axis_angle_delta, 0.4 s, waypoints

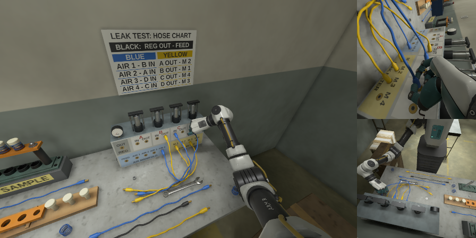R 613 -348 989, 63 2 -77, -3 100 0, 4, tips 21 33 106, 21 58 107, 6 45 62, -10 43 56, -22 42 51. Base. Head -22 33. Camera 83 -39 1498, 77 -31 -56, -38 -93 0

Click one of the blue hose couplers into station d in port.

position: 0.2 0.0 0.1; rotation: -0.10 -0.19 0.98 0.3; gripper: 0.0; thumb: 0.2 2.3 -1.4; index: 0.2 -2.1 -1.6; middle: 0.0 0.0 -0.1; ring: 0.0 0.0 0.0; little: 0.0 0.0 0.0
base: 0.0 0.0 0.0
